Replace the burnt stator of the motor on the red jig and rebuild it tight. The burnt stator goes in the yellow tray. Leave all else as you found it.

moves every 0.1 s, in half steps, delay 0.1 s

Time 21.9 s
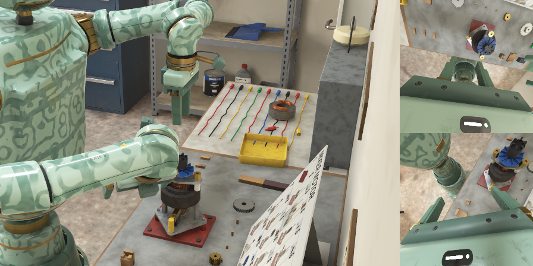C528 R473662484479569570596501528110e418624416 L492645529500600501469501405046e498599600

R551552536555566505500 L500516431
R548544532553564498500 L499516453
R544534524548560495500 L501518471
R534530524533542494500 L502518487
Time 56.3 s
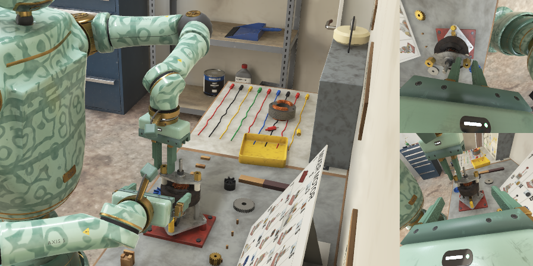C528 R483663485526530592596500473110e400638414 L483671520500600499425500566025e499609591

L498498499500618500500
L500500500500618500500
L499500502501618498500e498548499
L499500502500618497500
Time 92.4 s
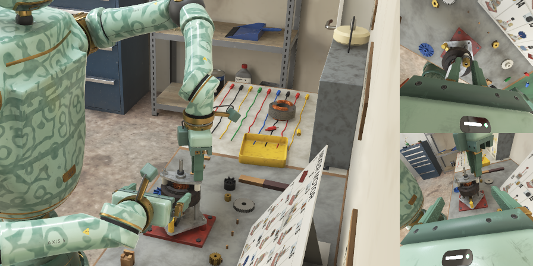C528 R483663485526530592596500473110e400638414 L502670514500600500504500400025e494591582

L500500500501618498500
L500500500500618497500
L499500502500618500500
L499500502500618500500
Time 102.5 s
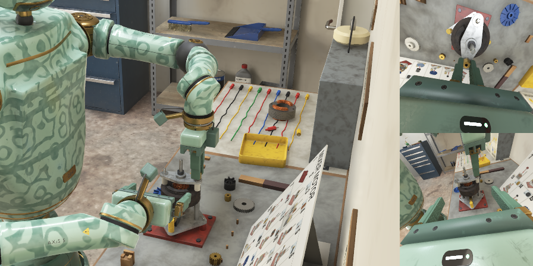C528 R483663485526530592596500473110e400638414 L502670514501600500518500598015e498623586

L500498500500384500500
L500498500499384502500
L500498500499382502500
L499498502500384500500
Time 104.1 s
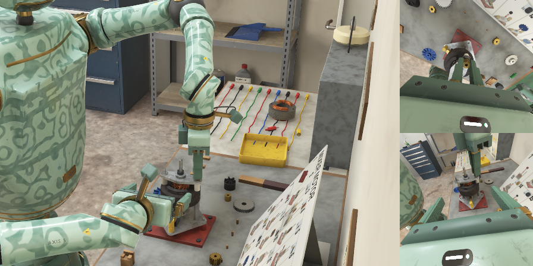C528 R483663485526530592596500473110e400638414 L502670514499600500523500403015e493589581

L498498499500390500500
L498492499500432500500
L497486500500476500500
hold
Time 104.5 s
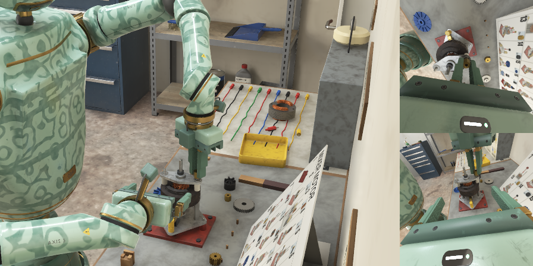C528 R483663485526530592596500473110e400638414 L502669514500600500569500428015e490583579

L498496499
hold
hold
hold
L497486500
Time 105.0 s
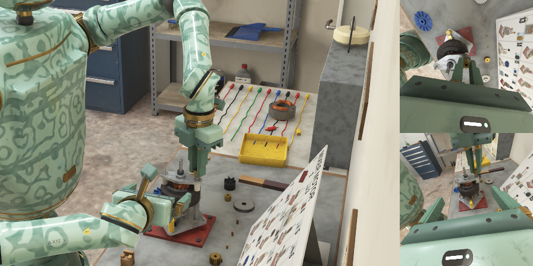C528 R483663485526530592596500473110e400638414 L502668514500600500569500427015e490583578

L498476503
L501478513498506499500
L503490527500512500500
L506510546500522500500
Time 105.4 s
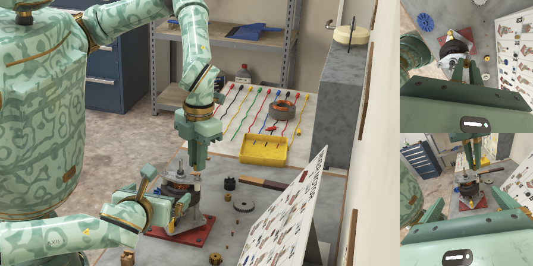C528 R483663485526530592596500473110e400638414 L502665515500600500567500425015e489581580

L508528565500532500500
L510542583500542500500
L512550597500548500500
L513554607501552498500
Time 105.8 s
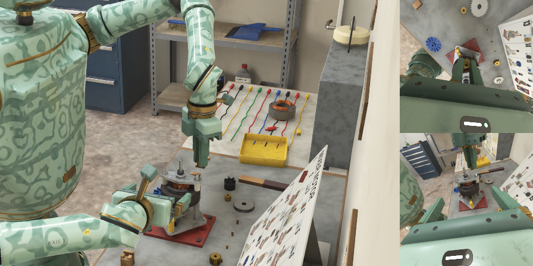C528 R483663485526530592596500473110e400638414 L504672530500600499545499411015e493584593

L511556609503554500500
L511556609503554500500
L514554605500552500500
L513552602500550500500
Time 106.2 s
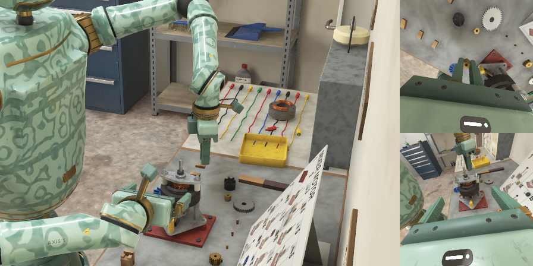C528 R483663485526530592596500473110e400638414 L507684553500600500507500400015e496594614

L511550596501548498500e482562588
L507546576503540500500
L507546556503530500500
L505554531501516498500
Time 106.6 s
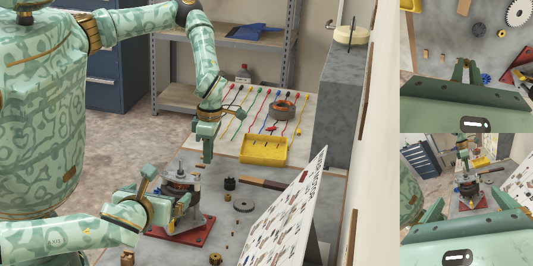C528 R483663485526530592596500473110e400639414 L510696572500600500473500404015e492607634

L502562514
L499552504500500500500
L499534502
L500522500
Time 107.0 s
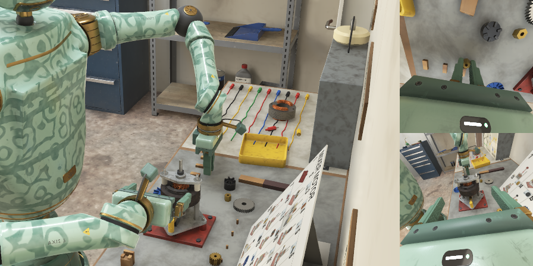C528 R483663485526530592596500473110e400639413 L510706574500600500470500404015e493613634

L500516500
L498510499
hold
hold
R500500500
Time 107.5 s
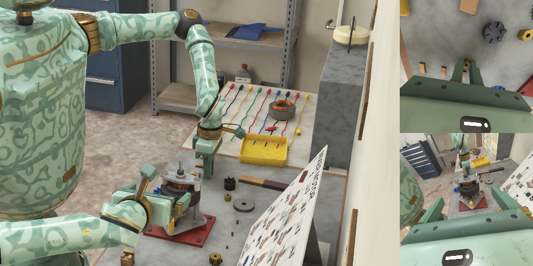C528 R483663485526530592596500473110e400639414 L510709574500600500471500404015e493615633

hold
L498500499
L498498499500500500513
hold
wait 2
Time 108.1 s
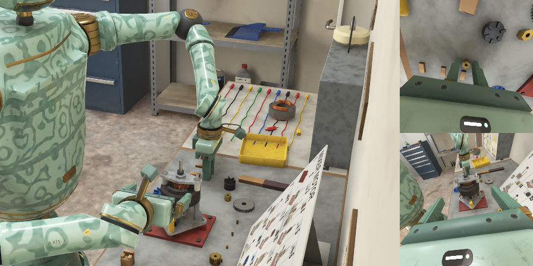C528 R483663485526530592596500473110e400639414 L510709574500600500470500404028e493615633

L500496500
L500484500
L499468502
L499442502
L500416500
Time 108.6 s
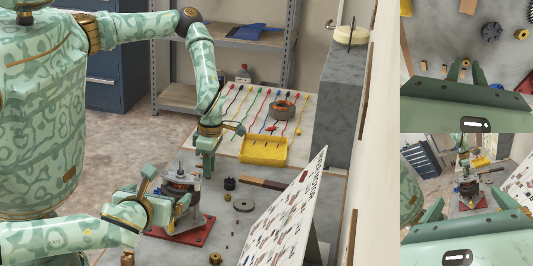C528 R483663485526530592596500473110e400639414 L510705574500600500470500404028e493613634

L498394499
L498382499
Re500498500 L496376495e479432512
L493376485e483430500
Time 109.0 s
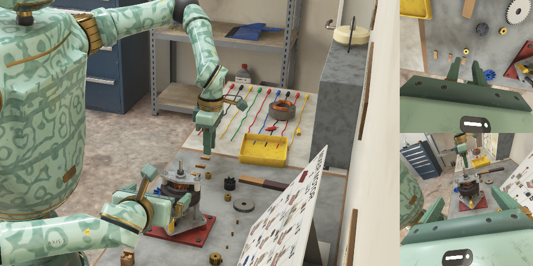C528 R483663485526530592596500473110e400639414 L510684574500600500470500404028e489602638

L488388462e493436478
L479406436500500500508e504438449
L472434409
L466462392
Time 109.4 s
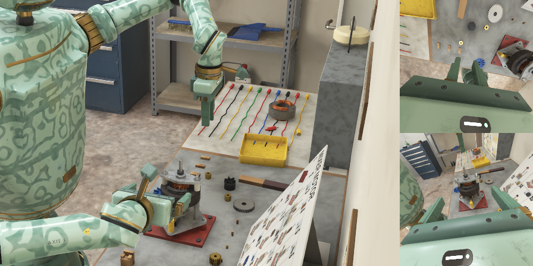C528 R483663485526530592596500473110e400638413 L507659564501600500471500404036e488585630

L463484383
L462496380499500502500
L462500380
L463500383
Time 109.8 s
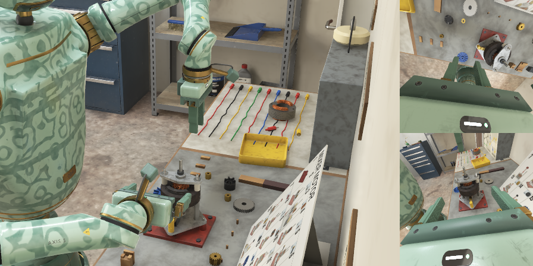C528 R483663485526530592596500473110e400638414 L500656543500600501471501404036e492581612

L468504396
L474514415
L483536444
L492556470
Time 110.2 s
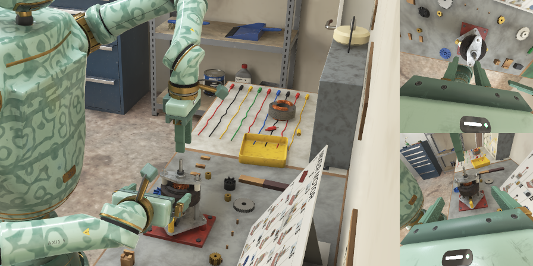C528 R483663485526530592596500473110e400638414 L493658519500600501471501404036e492582587

L500558490
L500550500
L499538502
L499528502500500500500
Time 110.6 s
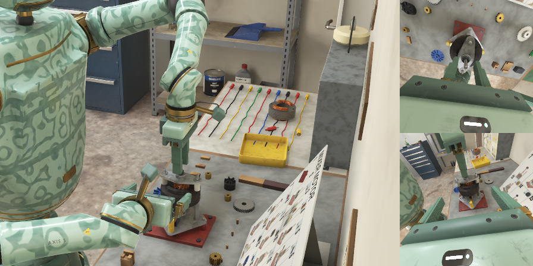C528 R483663485526530592596500473110e400638414 L492668517500600500471500404036e493588585

L500514500
hold
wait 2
L499500502
hold
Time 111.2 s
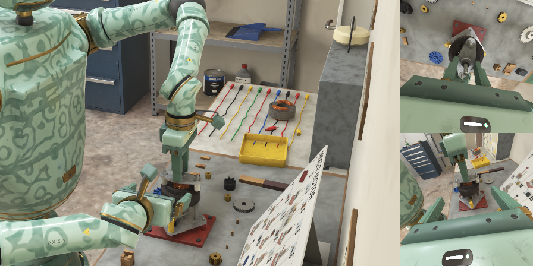C528 R483663485526530592596500473110e400638413 L492672517500600500471500404036e494590584

hold
hold
hold
L500500503500500500471
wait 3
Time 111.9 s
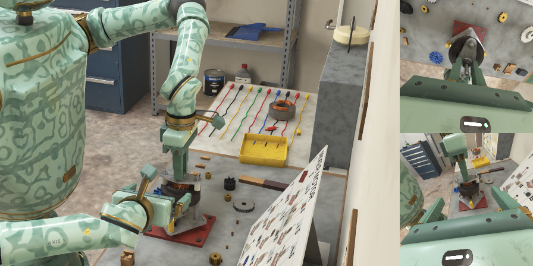C528 R483663485526530592596500473110e400638414 L492672517500600500471500404023e494590584

hold
L499492502
L499484502
L500470500
L498462499
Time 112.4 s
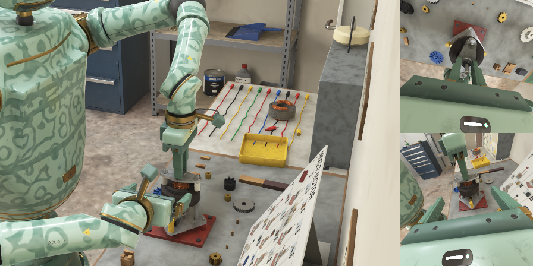C528 R483663485526530592596500473110e400638414 L492671517500600500471500404023e494589585

L497458500
L499458502
L499456502
L500458503
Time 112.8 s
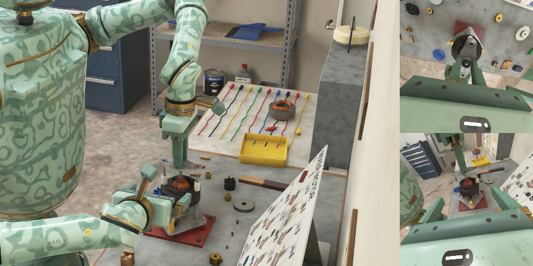C528 R483663485526530592596500473110e400638414 L492662517500600500471500404023e492583586

L503466510
L505478521
L509492536
L514504546
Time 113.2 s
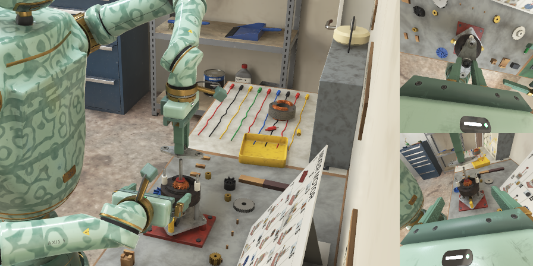C528 R483663485526530592596500473110e400638414 L493656519500600500471500404023e491581589

L516512550
L515514552
L515512552
L515512552
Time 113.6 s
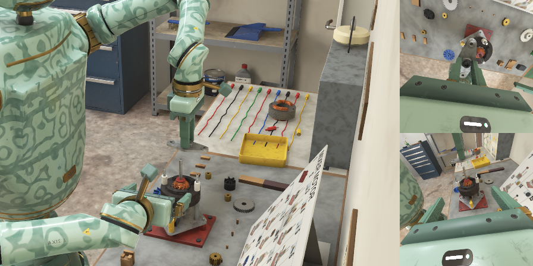C528 R483663485526530592596500473110e400638414 L497658531500600500471500404023e493582602

L515514552
L516516550
L515518548
L514522546
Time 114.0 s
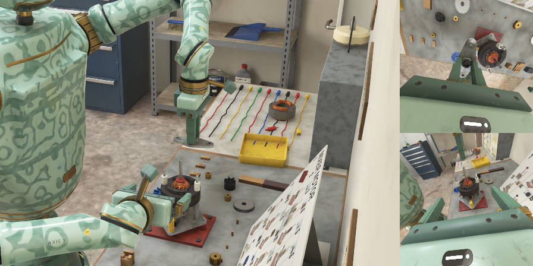C528 R483663485526530592596500473110e400638414 L500661540500600500471500404023e493584610

L512528543
L511530537
L508528527
L505526521
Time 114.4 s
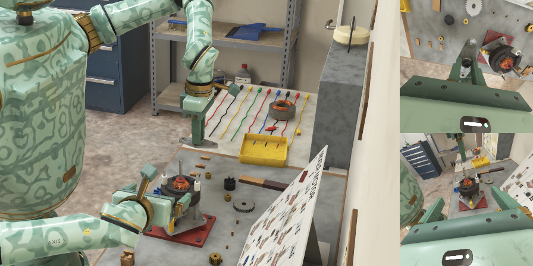C528 R483663485526530592596500473110e400638414 L502667549500600500471500404023e494588618

L503526517
L504526515
L504526512
L503526510
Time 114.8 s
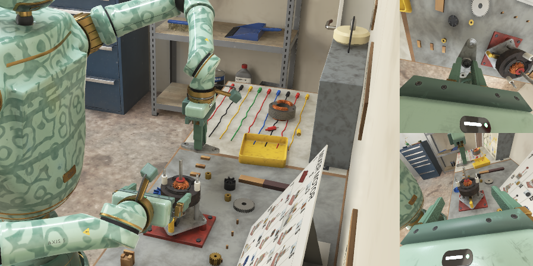C528 R483663485526530592596500473110e400638414 L504673553500600500471500404023e494592621

L501526508
L501528506
L501530506
L502528504
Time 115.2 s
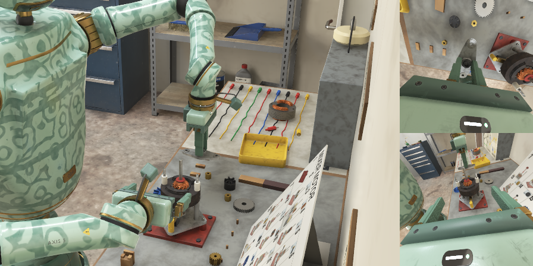C528 R483663485526530592596500473110e400638414 L504680555500600500471500404023e495597621

L500528503
L499528502
L497528500
L498528499
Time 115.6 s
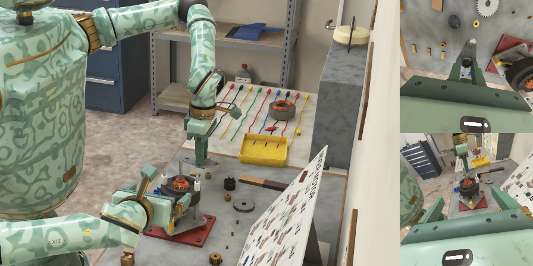C528 R483663485526530592596500473110e400638414 L504686556500600500471500404023e496601621

L500528500
L499528502
L499528502
L498530499
